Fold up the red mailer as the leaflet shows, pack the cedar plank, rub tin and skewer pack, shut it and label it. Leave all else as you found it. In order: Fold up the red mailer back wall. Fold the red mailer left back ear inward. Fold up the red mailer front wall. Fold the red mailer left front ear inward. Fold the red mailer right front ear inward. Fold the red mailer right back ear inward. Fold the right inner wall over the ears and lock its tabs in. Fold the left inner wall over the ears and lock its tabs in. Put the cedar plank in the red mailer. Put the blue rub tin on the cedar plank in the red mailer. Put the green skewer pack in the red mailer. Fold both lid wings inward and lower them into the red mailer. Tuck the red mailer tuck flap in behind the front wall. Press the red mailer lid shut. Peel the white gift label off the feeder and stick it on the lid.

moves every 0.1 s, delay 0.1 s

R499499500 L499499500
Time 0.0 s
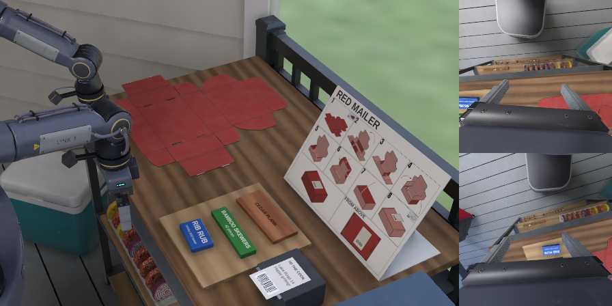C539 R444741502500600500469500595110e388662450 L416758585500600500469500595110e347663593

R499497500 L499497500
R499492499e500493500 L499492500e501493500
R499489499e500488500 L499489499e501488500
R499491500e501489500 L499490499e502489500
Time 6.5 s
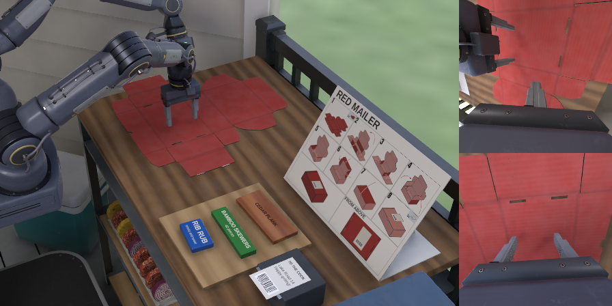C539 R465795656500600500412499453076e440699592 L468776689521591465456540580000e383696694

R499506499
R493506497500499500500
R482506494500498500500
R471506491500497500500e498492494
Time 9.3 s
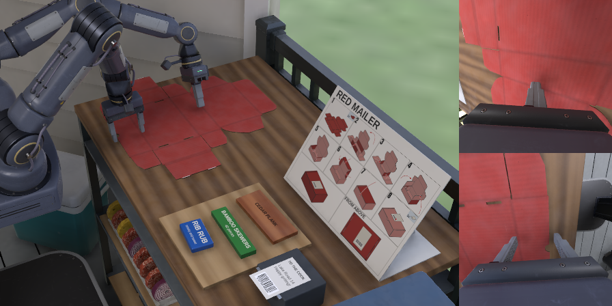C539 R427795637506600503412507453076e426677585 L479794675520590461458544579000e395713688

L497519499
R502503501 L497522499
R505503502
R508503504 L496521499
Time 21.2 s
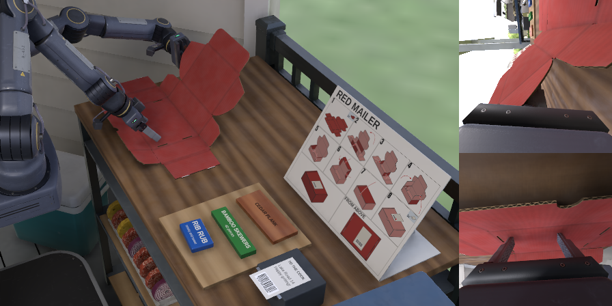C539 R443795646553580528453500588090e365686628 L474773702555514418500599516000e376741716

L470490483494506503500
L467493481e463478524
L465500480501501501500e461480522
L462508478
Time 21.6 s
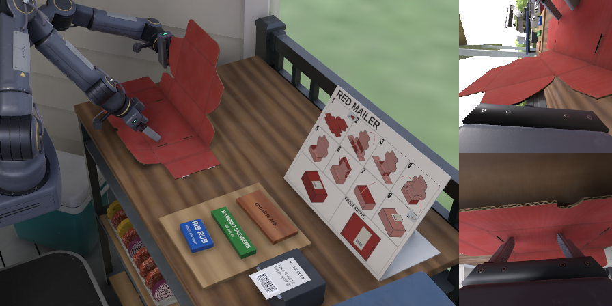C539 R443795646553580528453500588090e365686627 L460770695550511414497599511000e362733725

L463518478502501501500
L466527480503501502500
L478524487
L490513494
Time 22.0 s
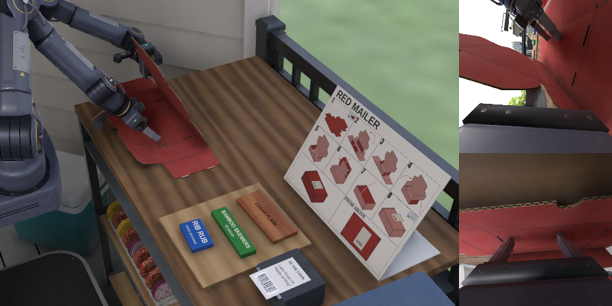C539 R443795646553580528453500588090e365686628 L447778688550514414496599514000e351731729

hold
hold
L503502501502500501500
L512506510505500503500
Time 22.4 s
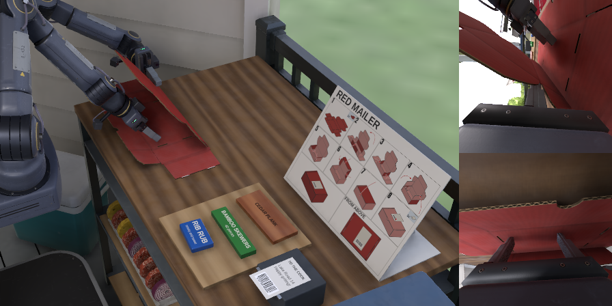C539 R443795646553580528453500588090e365686628 L446779688550515414495599515000e351731729

L521510520509500505500
L520518528514499508500
L511518527515500509500
L503515526517500510500
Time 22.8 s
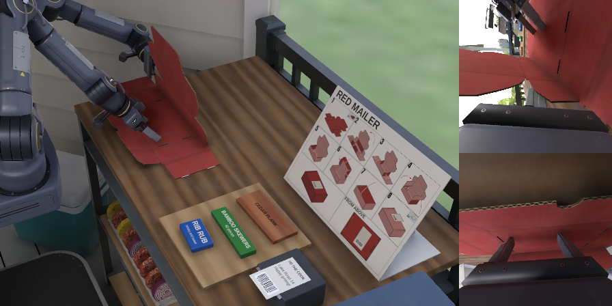C539 R443795646553580528453500588090e365686627 L453785697547534419486594531000e359728726

L498513525517500509500
L494511519519498507500
L490508510520496504500
L487498497521494500500
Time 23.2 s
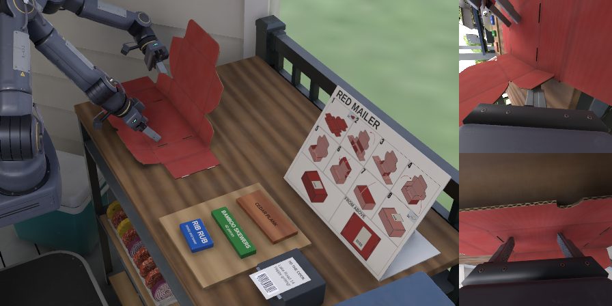C539 R443795646553580528453500588090e365686628 L450790705545559433476581554000e359717724

L486490487521493497500
L491486481522493497500
L497488479522493498500
L504489479522493499500
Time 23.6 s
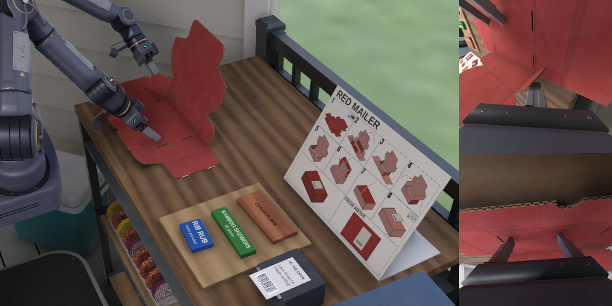C539 R443795646553580528453500588090e365686628 L446785699553574460472561574000e353695717

L508492480521493501500
L511495481520494504500
L513497481520495506500e536467440
R501513499499500502500 L517500481520496508500e541475433
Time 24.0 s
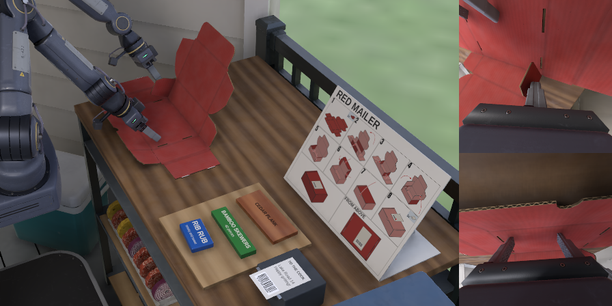C539 R443795646553580529453500588090e365686628 L448783693554582483465540584000e360681701

R502501499500500500500 L500505500500500501500 B500500500
hold
hold
hold
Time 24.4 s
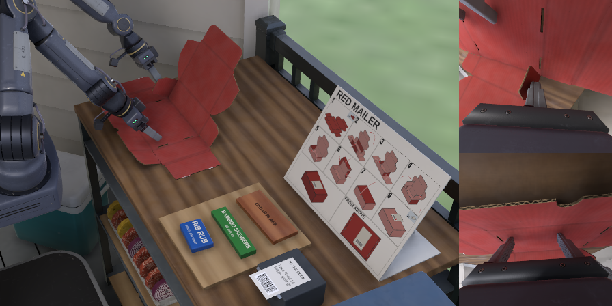C539 R444795646553579529453500588090e364686628 L448784693553583483464540584000e361681701

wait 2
R499504498500501501464
R498506498499501501482 L500500498
R497508497 L503498492502500501500
R496511497499500502505 L507497486504499502500
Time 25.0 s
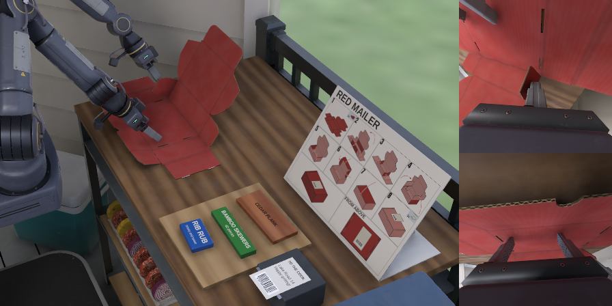C539 R444795646554579529453500588079e364686628 L448784693553583483464540584000e362680700

R496513497 L511499483506499502500
R497515498498500503500 L513504485506499503500
R499516494 L515507488507498504500
L517509491507498505500
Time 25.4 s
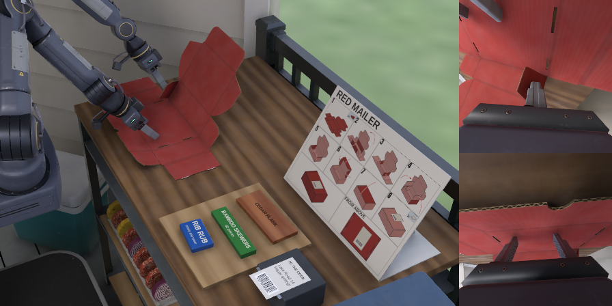C539 R442795647553580529453500588088e364686628 L453785687550586491461531587000e371678687

L517510494506499505500
L515510497505499505500
L510506498
L503501499
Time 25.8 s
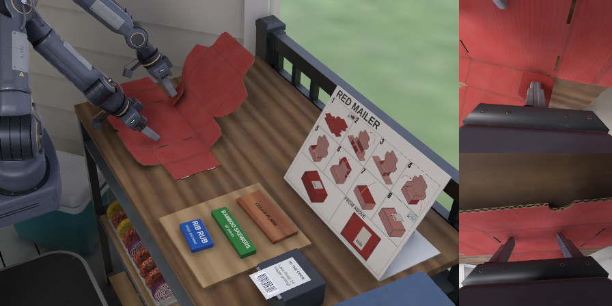C539 R442795647554579529453500588089e363686628 L459789685544590499458521588000e380680677

L492494502497500497500
R500513496498500503497 L483488503494501495500
R503499496496494505500 L479487508492502494500
R506486496495487506493 L480489509493503495500
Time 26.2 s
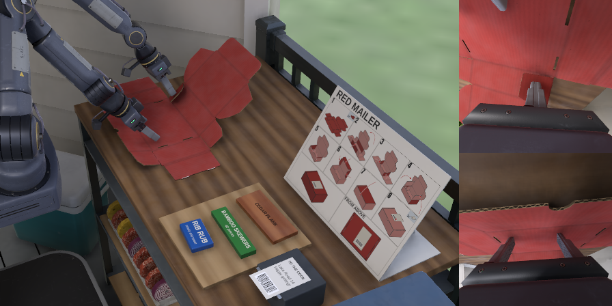C539 R442795646553580529452500588090e367683626 L455786686548587494460528587000e371678687

R509483498495484505500 L482492503497506499500
R506489499496484504487 L483495493502509503500
R506496499496484504500 L483498489505511505500
R506499499496484504497 L484499490506511505500
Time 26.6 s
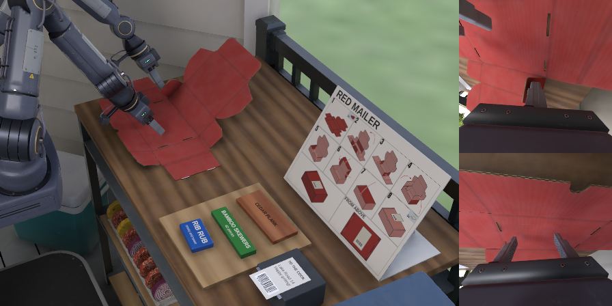C539 R446790646539586533433502574077e389671610 L447783686547587487468530590000e364676691

R505499499497487503500 L486500492505509504500
R504499499497489502497e562500447 L488500493504507504500
R504498499497489502500e564507442 L489499494504507503500
R506497499498490502497e552513451 L490499493504507503500
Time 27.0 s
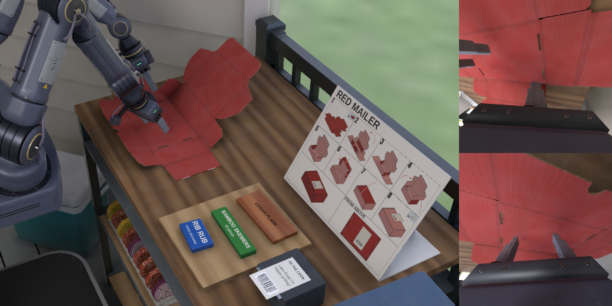C539 R448790646530589535420503560071e414670589 L442783684540591488479522595000e363673688

R504499499498489503500 L489499493503507503500
R503500499498489503496 L489499494503507503500
R504500500497487503500 L487499492504509503500
R504500499496485503495 L485499491505511502500
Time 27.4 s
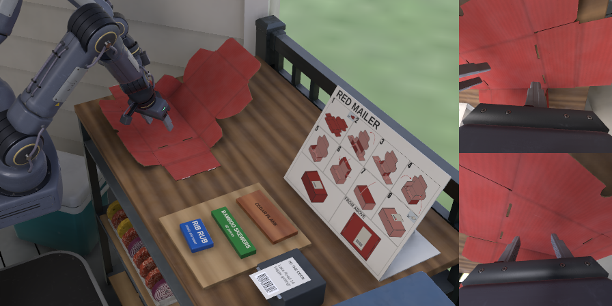C539 R450789646520591536411502546064e428677574 L437783681535593489489516598000e362671686

R505500499496484503500 L485499491505512502500
R505499499496484503496 L485499490505512502500
R505500500496483503500 L485499490505512502500
R505500501496483502496 L484499490504512502500
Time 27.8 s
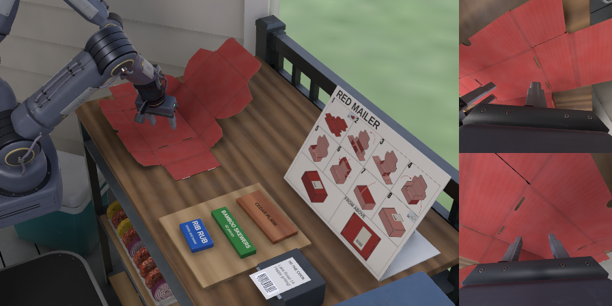C539 R453789645508594533403500525055e438685565 L431782677531595490506508599000e359669684

R504502501496483501500 L484500490504512501500
R504502502496483500492 L484499490504513501500
R506503503495478499500 L480499487506517501500
R507505505494471498493 L475499484508521502500
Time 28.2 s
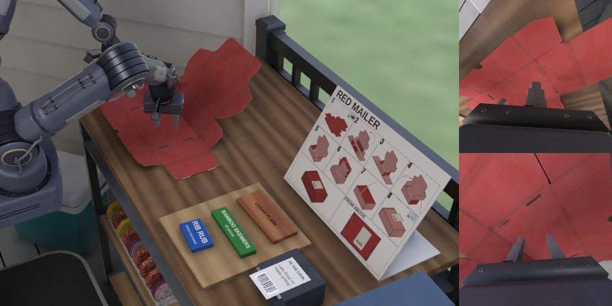C539 R455790646499596528400499499043e443693565 L425782673527596491525502597000e356667683

R508508506493467498500 L472499481509524502500
R507508506493468498500 L472499480508525502500
R504511504495479498500e508520513 L474500478508525502500
R501514502 L476502476509524503500
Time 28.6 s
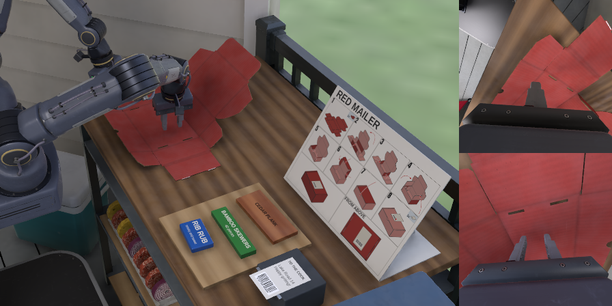C539 R459793649491598516410499456036e447702571 L413782665522597494557492582000e352663679

R500516499500499499500 L481504472511524503500
R500516499 L485507469511523502500
R500517499 L490518470511519499500
L494527476509513496500
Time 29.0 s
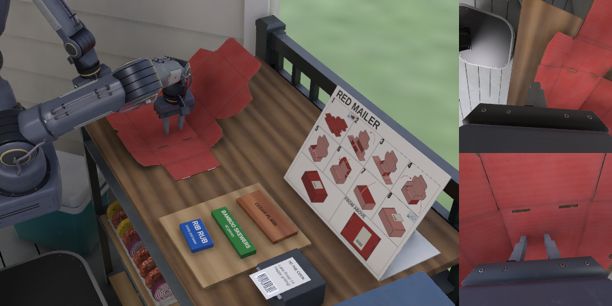C539 R459796649492598515412500453036e448704572 L406784653519598503581483556000e358662667

L497520485505508496500
hold
R499517499 L500500500500500500500
hold
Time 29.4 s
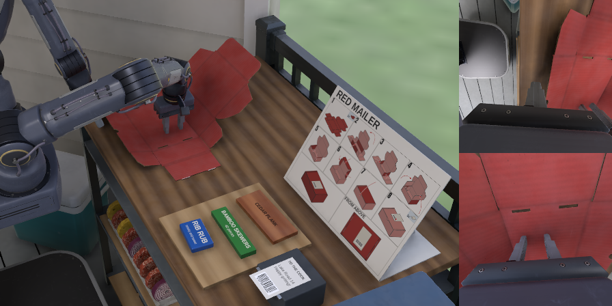C539 R459796649492599515412500453036e448704572 L404791648523597507585476546000e363662655

hold
hold
hold
L501500502
hold
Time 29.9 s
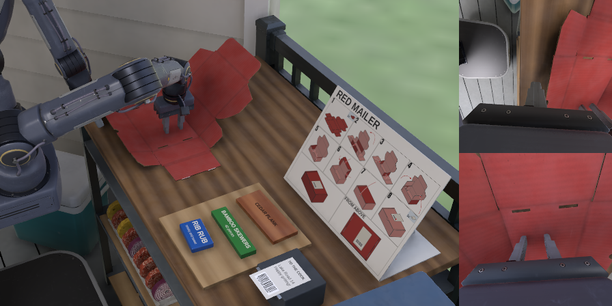C539 R459796649492599515412500453036e448704572 L404791648523597508585476546000e363662655

hold
hold
L504508500501500501500
L509516499501500502500
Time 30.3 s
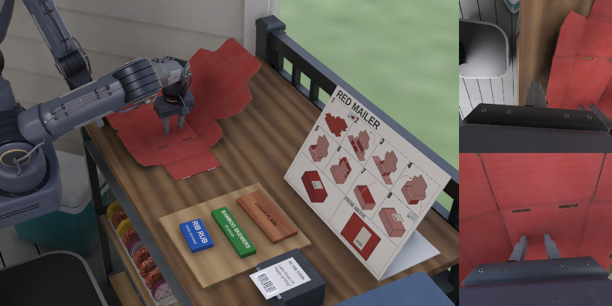C539 R459796649492599515412500453036e448704572 L405793648523597508585476546000e364663654

L513512502501499502500
L514504507
L510498507502500497500
L505496504503500493500
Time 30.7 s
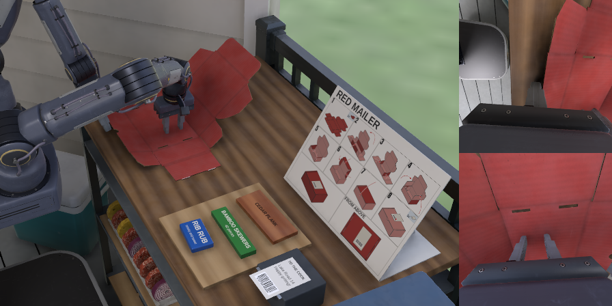C539 R459796649492599515412500453036e448704572 L410795649522597510585476546000e369666653

L503496502504500491500
L503494502503500492500
L505491503500500497500
L509488505498500501500
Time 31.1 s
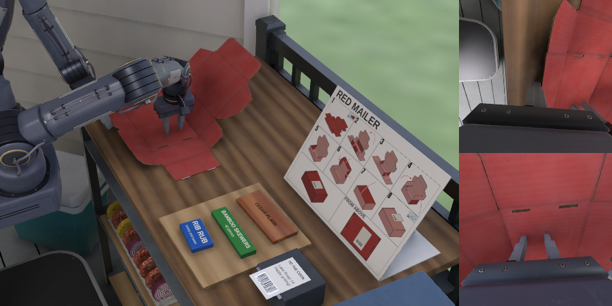C539 R459796649492598515412500453036e448704572 L411793650531594513582466545000e366665639

L512486508497500503500
L514486509497500503500
L521484512498500498500
L528484516499501493500
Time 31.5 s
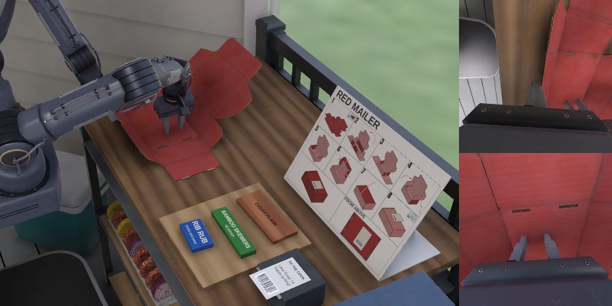C539 R459796649492599515411500454036e448704572 L416786652530595509583469546000e363663660

L532489519499501491500
L534496520498500493500
L531505519496500497500
L528511517496500500500
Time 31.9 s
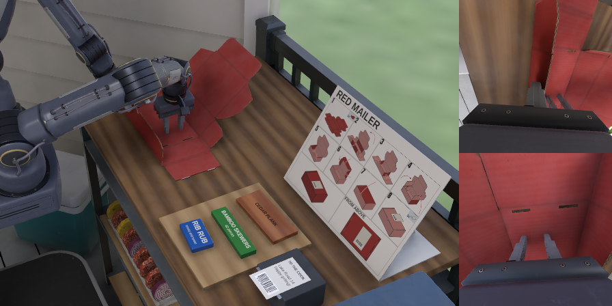C539 R459796649492599515411500454036e448704572 L429784659538592505581464546000e365666667

L517508511497500501500
L505502507500500500500
L487494508502500498500
L471491513504500498500
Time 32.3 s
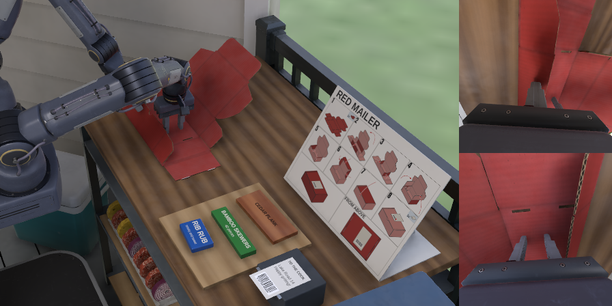C539 R459796649492599515411500454036e448704572 L431785663538592504581464547000e365667671

L462497519504499499500
L462506523503499501500
L464513526502499504500
L468516528502499506500
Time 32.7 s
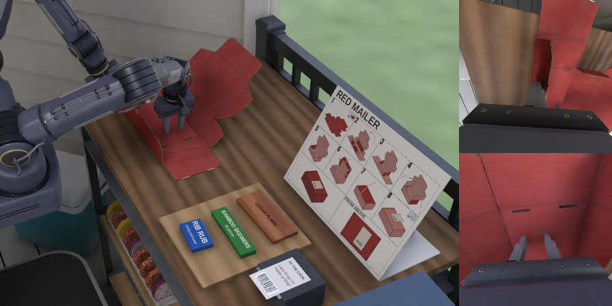C539 R459796649492599515411500454036e448704572 L415787672537592508581463546000e359663667

L478514523501501502500
L488509515499502498500e515502477
L493506510498502496500e519504470
L494504509497502496500e515505482
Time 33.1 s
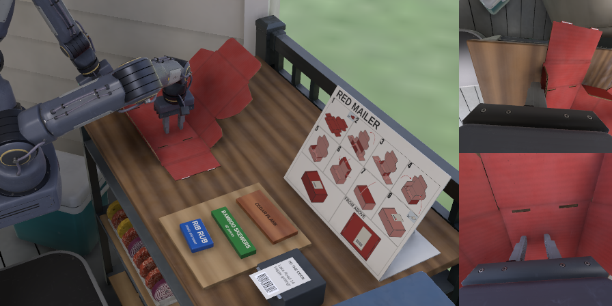C539 R459796649492599515411500454036e448704572 L408791679538592507582463545000e364664661

L498502506496502499500e501502508
L505497506496501502500e487498528
L511493507496501502500e488498521
L511493506496501503500e497500505
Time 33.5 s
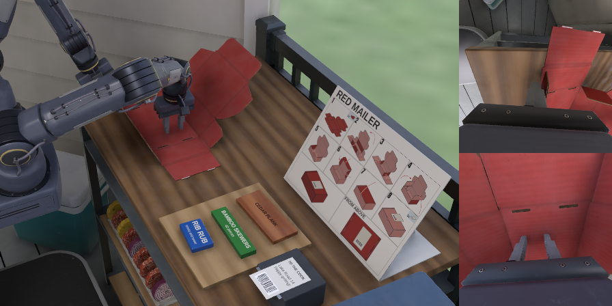C539 R459796649492599515411500454036e448704572 L410790682538593500583466545000e362664667

L508495504495501504500
L509495503494501505500
L516492500491501507500
L524489495488501510500
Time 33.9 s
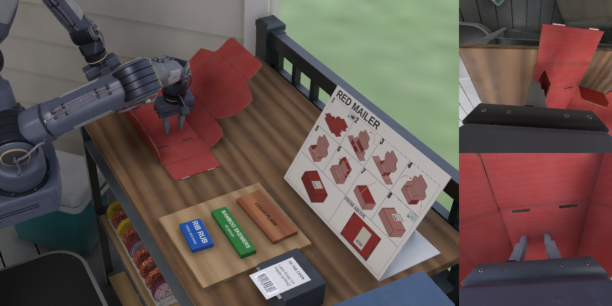C539 R459796649492599515411500454036e448704572 L414788683531595491586477546000e368666660

L526490487489501511500
L524493480491500511500
L518498473492500510500
L511503469493500511500
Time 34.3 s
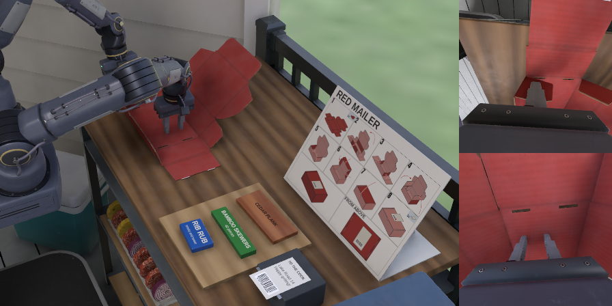C539 R459796649492599515411500454036e448704572 L424785675514596477588498547000e378672650

L502509468494500510500
L495510474495500507500
L497501502500500498500
R498514497500500501487 L506491528505500491500
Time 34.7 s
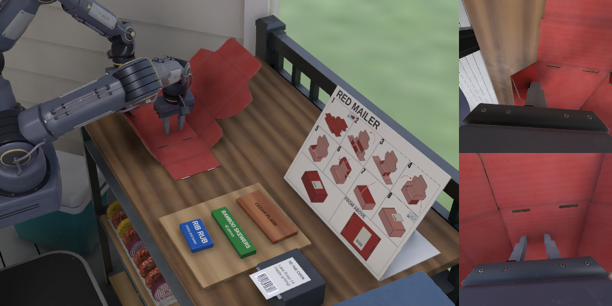C539 R459796649492599515411500454036e448704572 L424787667506596472588508547000e380675647

R494497490501499501500 L523494524507500494500
R490477481502499502474 L538505505507500500500
R488457477504500502500 L540518490507500503500
R486450475504500501487 L533525487506500502500
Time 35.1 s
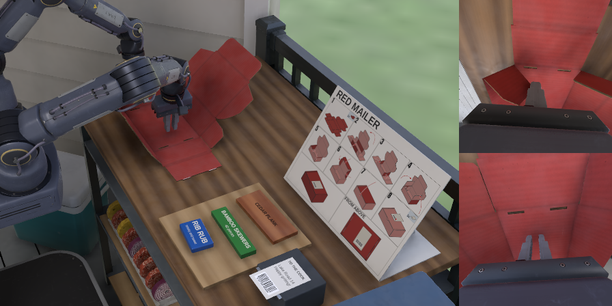C539 R456787643490598518412499453010e445696563 L437789672509598482588501547000e386681643

R481458472504500498500e481470462 L518523492
R477467468504500495500 L505518498
R474480463504500492500 L499516500
R471492460503500489500 L498516500
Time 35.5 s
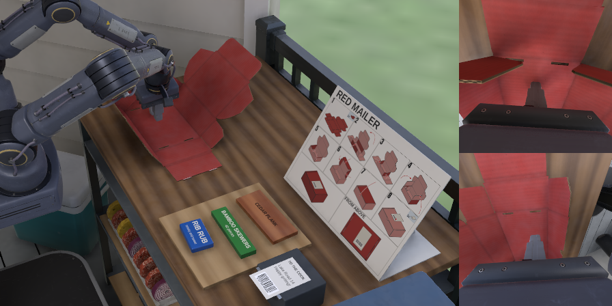C539 R447773629497597524412509453000e433682546 L442796669509598484588499547000e391687641

R471500459503501487500 L498517500
R473505460504501487500 L498517500500500501500
R484512471503500490500
R495517482501500492500
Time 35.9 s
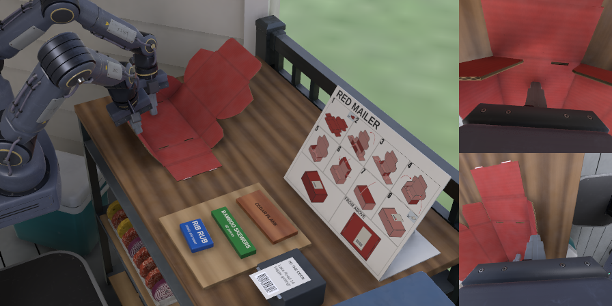C539 R436774613515595529415527455000e415669538 L442796669509599485588499547000e392687641

R501519489501501494500
R500519490501501494500
R499512493501500496500
hold
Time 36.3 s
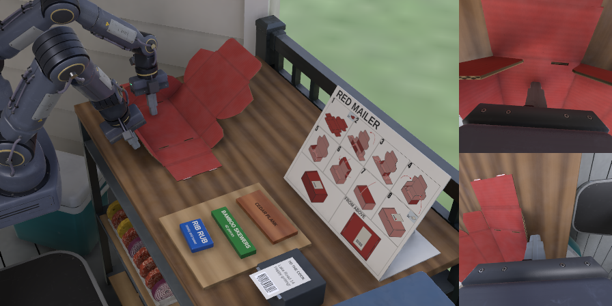C539 R436782608523592530417535456000e415668541 L442796669509599485588499547000e391687641

hold
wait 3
R501500502
hold
hold
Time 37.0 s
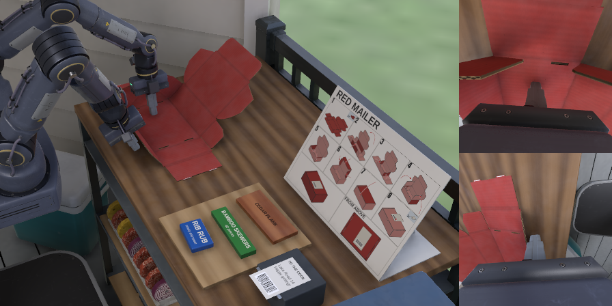C539 R436782608523592530417535456000e415668541 L442796669509599485588499547000e392687641

hold
R505511500500500499500
R510521500500500497500
R511525500500500496500
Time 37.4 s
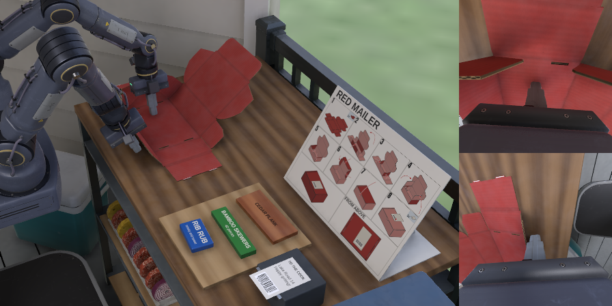C539 R438786608525592530418537456000e420670542 L442796669509599485588499547000e391687641

R510524499501501496500
R506515499
hold
R501500502
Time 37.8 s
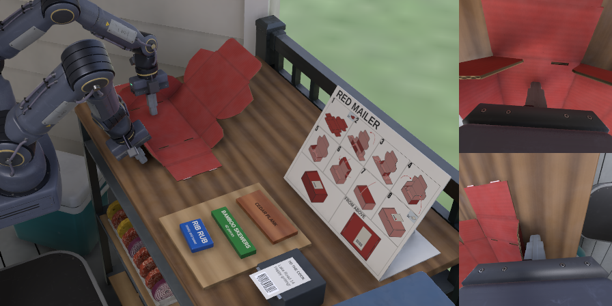C539 R441792607528591531419540457000e427676543 L442796669509599485588499547000e391687641

hold
hold
R506498503500499501500
R513496505499499502500
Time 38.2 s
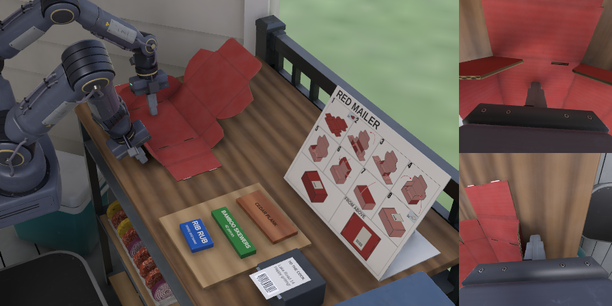C539 R442792608528591531419540457000e427676543 L442796669509599485588499547000e391687641

R517495506499499503500
R517495507499499504500e497497502
R515494508499499506500e502504495
R513493509499498508500
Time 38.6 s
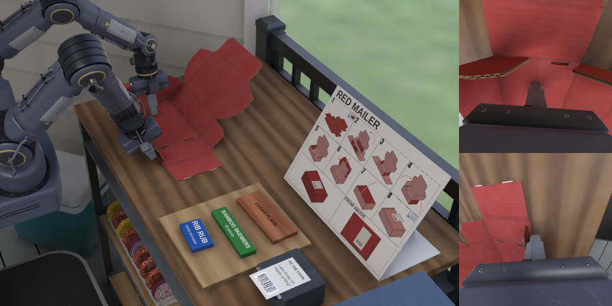C539 R449790610522593530417534455000e426675544 L442796669509599485588499547000e391687641

R511493511499498510500
R509492513499499511500
R507491521499499514500
R504490531498499517500
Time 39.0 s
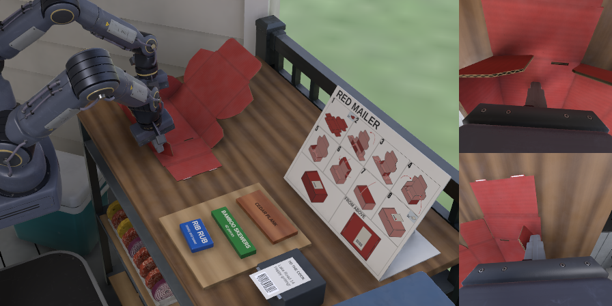C539 R453787616505596529414519453000e432682540 L442796669509599485588499547000e391687641

R495493535496499516500
R486497534495499513500
R477503528494500512500
R475507520494500510500
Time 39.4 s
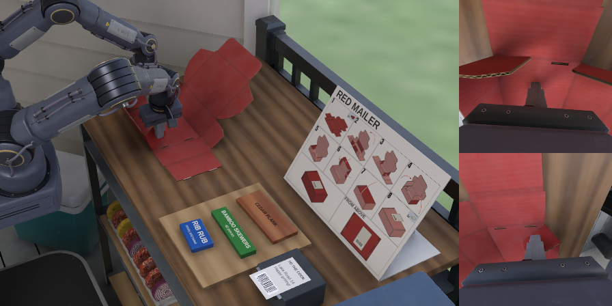C539 R448785629484596522412497452000e441691550 L442796669509599485588499547000e391687641

R496502503499500501500
R521491488505501493500
R533476484506505496500
R533466489505510504500
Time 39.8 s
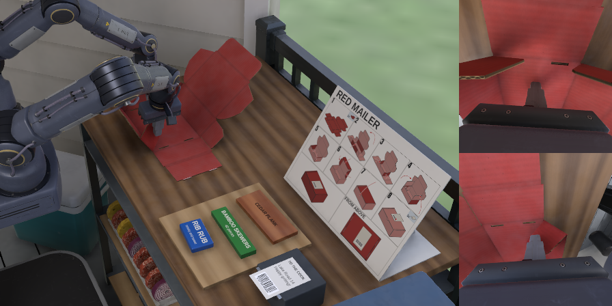C539 R453781627486596526411499454000e439689546 L442796669509599485588499547000e391687641

R530471491504518510500
R529482489503525514500
R528492488502527516500
R528500489501526517500e508516490
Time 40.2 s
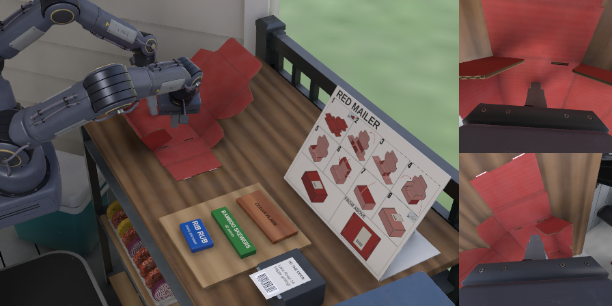C539 R465772622479591536403483485000e438690540 L442796669509599485588499547000e391687641

R529504489501526518500e511520492
R530507489501526518500e511521494
R531508489501526519500
R530508491501525519500
